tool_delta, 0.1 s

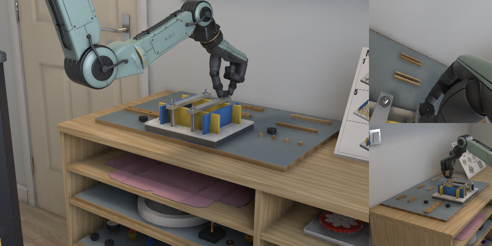R 122 372 1472, 0 100 0, 83 0 56, 9, tips 17 35 148, 22 74 150, 8 54 75, -13 52 68. Base. Camera 495, 0 31 95, 100 0 0

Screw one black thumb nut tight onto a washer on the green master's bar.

R500500500500500507491t513527491i503476491m500500500r500499500 B500500500
